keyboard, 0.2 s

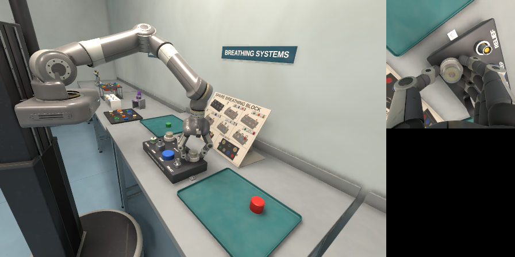R 19 411 686, -4 100 0, -100 -4 -2, 51, tips 0 -36 175, 30 26 176, 0 38 179, -30 27 176. Base. Camera 487, 2 39 92, 100 -4 0

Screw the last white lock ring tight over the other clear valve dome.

> e16 x15
